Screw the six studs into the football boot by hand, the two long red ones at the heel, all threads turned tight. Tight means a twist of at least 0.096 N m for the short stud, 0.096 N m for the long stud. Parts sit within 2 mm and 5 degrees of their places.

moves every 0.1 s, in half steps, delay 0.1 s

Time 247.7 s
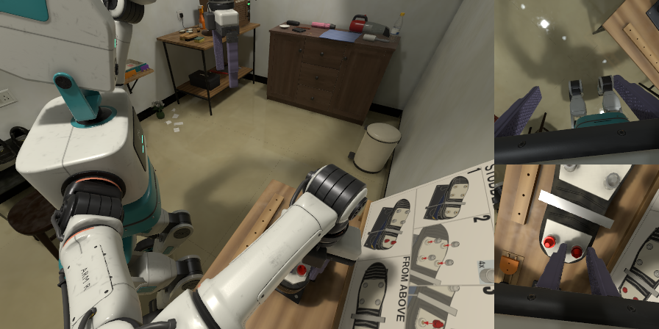C544 R530626296500600500595500469035e471574251 L484572419500600500536500407128e415527436

R500476500
R499452502e501476512
R496434503500500500540e501466516
R484422510500500500540
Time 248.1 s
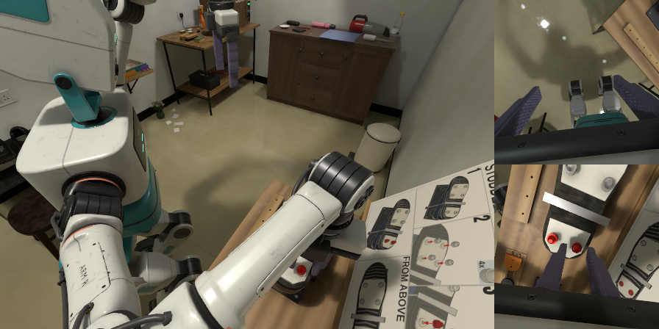C544 R529616296500600500595500469035e471569253 L484572419500600500536500407128e415528436

R469420518500500500540
R449434530499500502540
R435452539499500502540
R434470541500500500540
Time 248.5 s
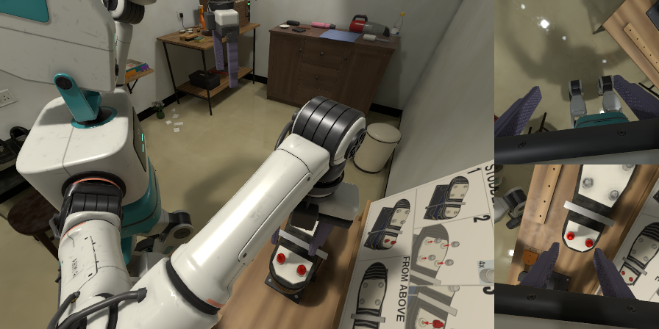C544 R519602302500600500595500469075e469564254 L484572419500600500536500407128e415528436

R438482538500500500540
R454490528501500503534
R474496516501500503500
R487498507
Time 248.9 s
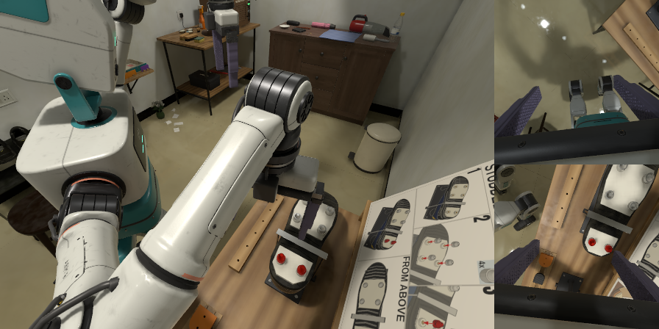C544 R508599309500600500595500469128e467563254 L484572419500600500536500407128e415528436

hold
hold
hold
hold
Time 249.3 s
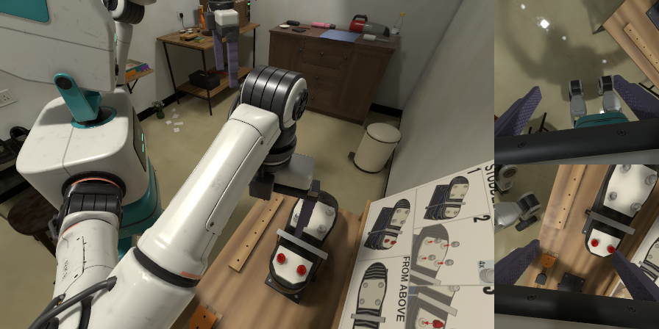C544 R508599309500600500595500469128e467563254 L484572419500600500536500407128e415528436

hold
hold
hold
hold
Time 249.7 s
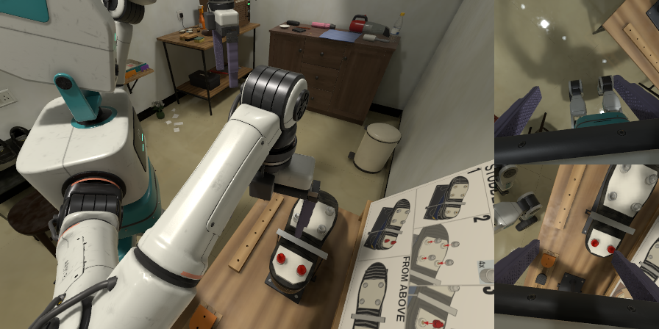C544 R508599309500600500595500469128e467563254 L484572419500600500536500407128e415528436

hold
hold
hold
hold
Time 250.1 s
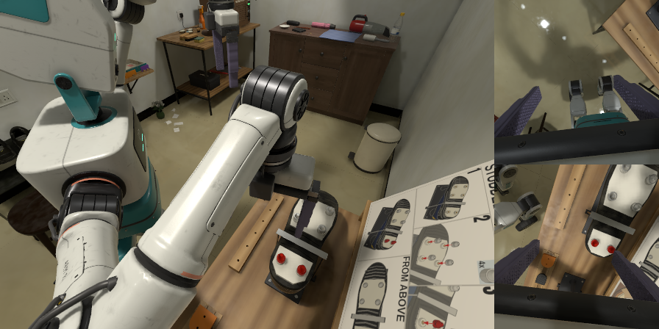C544 R508599309500600500595500469128e467563254 L484572419500600500536500407128e415528436

done
